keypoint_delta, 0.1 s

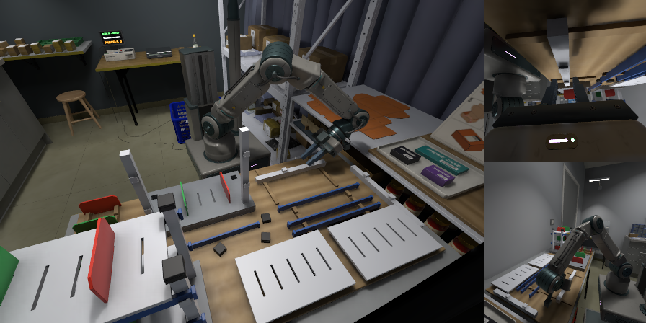R 238 529 660, -72 64 -25, 33 0 -94, 30. Base. Camera 1420, -1 63 78, 100 1 0

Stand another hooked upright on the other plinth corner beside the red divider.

R500523500
